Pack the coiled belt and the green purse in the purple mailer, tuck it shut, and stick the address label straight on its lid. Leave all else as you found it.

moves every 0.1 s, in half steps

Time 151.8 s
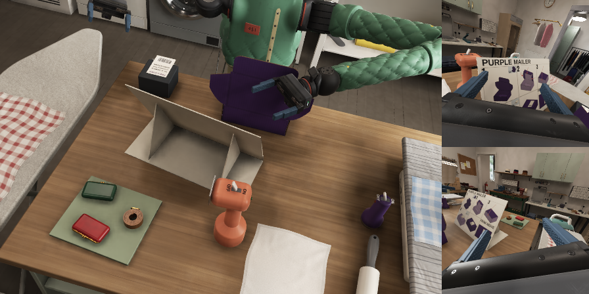C548 R425697551516507402408464482110e406673730 L546700472411508456456498590110e712686544

R502496504 L503498502
B504500500
B513500500
B521500500
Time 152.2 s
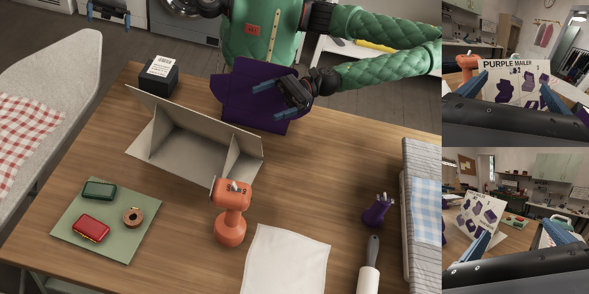C548 R425696548516507402408464482110e405673727 L546699469411508456455498590110e712686541

B525500500
R502500497 B523500500
L503492506 B514500500
hold
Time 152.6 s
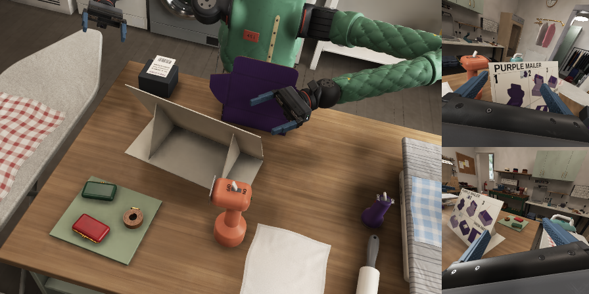C548 R424698538516508402408465482110e404673718 L545701459411509456456498590110e711686533

hold
hold
hold
hold
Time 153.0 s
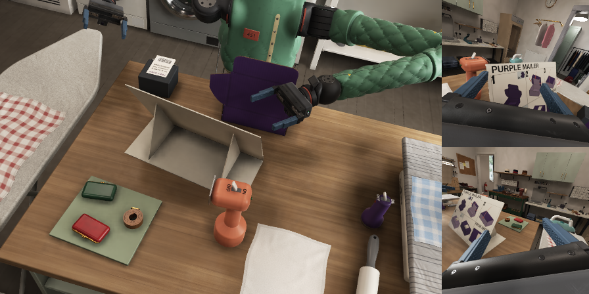C548 R424696540516507402408464482110e404673718 L545699462411508456456498590110e711686533

hold
hold
hold
hold
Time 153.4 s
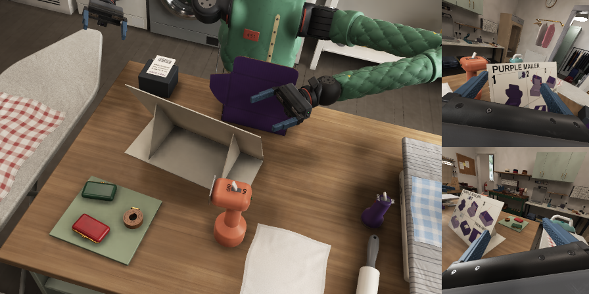C548 R424697540516507402408465482110e404673718 L545700461411508456456498590110e711686533

R501500503500500500468 L503498502500500500460
R496520500 L506498506501506494460
R489540498502498501500 L513496514500510488460
R481556496 L520490521500514484460
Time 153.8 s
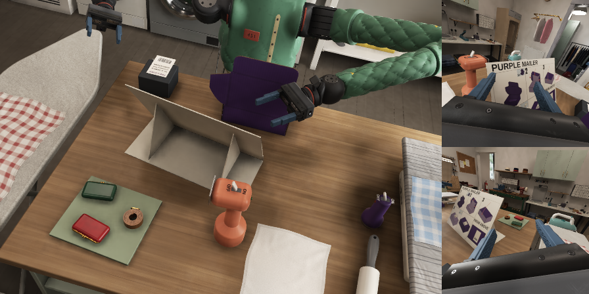C548 R422703539517508402408464481078e402677718 L547700463409514460460500592071e711680536

R477566496503498502500 L526488522501516482460
R481562493505498503500 L528486519501514482500
R489542491504496500500e466562478 L527490513501510487500
R492526490504498500500e467570485 L523492509502508489500
